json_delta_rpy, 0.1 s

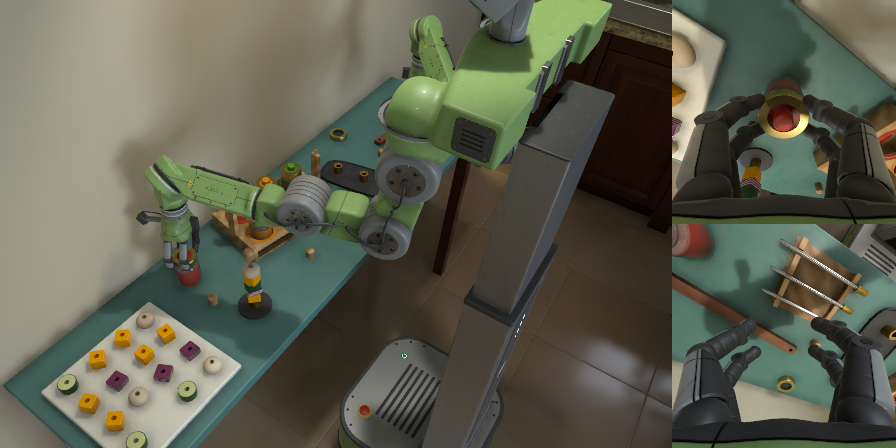R 400 -476 139, -1 0 -100, -47 88 0, 60, tips 18 -38 147, 18 38 147, -18 38 147, -18 -38 146. L 562 363 88, 2 0 -100, 51 -86 0, 39, tips 19 27 145, 18 -28 145, -18 -28 145, -18 27 145. Base. Camera -254 931 1131, 39 -59 -70, -82 -58 3

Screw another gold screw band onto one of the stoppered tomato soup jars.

{"right": {"grip": 0.48}, "left": {"position": {"x": -0.3, "y": 0.6, "z": -2.2}, "grip": 0.19, "index": {"index_x": -3.0, "index_y": 0.0, "index_z": 1.0}}}
